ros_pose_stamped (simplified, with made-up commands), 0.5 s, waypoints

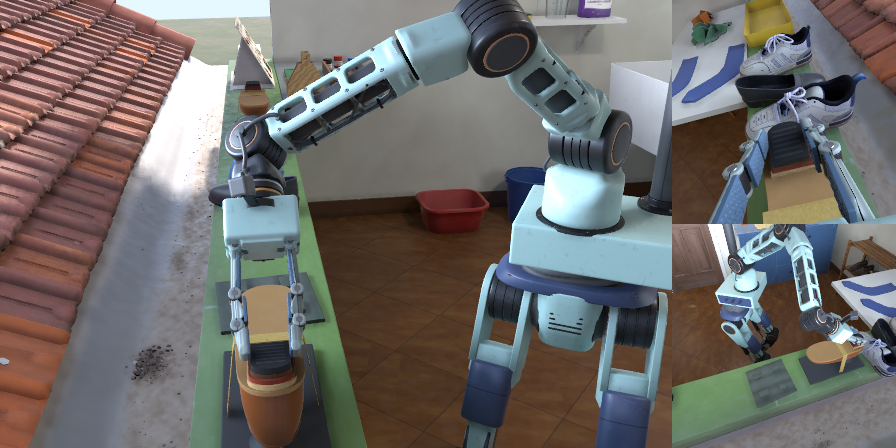R 631 -290 169, 68 42 -60, 53 -85 0, 45. Base. Camera 1230 73 609, -84 -38 -39, -41 91 -2
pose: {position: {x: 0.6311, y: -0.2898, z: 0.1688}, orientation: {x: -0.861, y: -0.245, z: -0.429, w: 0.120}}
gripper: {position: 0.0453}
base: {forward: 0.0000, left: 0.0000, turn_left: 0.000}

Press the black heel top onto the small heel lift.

pose: {position: {x: 0.6311, y: -0.2899, z: 0.1688}, orientation: {x: -0.862, y: -0.245, z: -0.428, w: 0.120}}
gripper: {position: 0.0585}
base: {forward: -0.0002, left: 0.0000, turn_left: 0.000}
